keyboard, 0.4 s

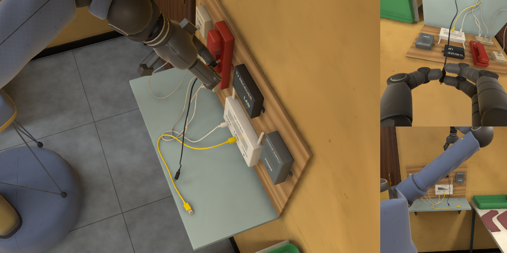R 40 698 584, 53 82 22, -45 6 89, 3, tips 0 -14 158, 15 11 159, -15 11 160. Base. Camera 1238, 0 85 53, 100 0 0

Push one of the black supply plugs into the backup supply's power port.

> d1 r1 w1 x3
